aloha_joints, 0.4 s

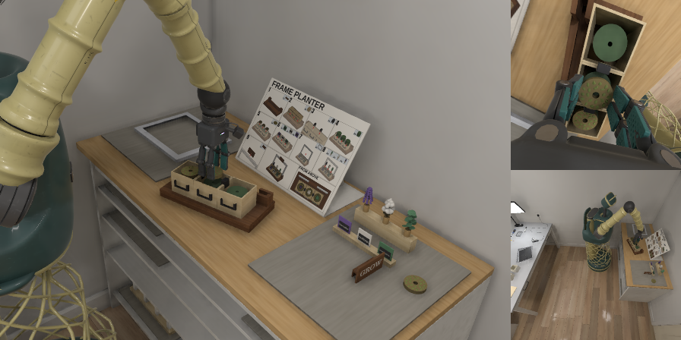R joints 149 -8 29 118 -16 -33 93, 579 56 133, -1 0 -100, -76 -65 1, 53. Torso joints 630. Base. Camera 260 -1173 915, 29 80 -53, 95 -32 4
[2.597, -0.134, 0.515, 2.051, -0.287, -0.578, 1.618, 0.48, 0.630, 0.000, 0.000, 0.000]

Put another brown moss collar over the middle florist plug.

[2.595, -0.135, 0.512, 2.053, -0.286, -0.571, 1.615, 0.39, 0.629, 0.000, 0.000, 0.000]
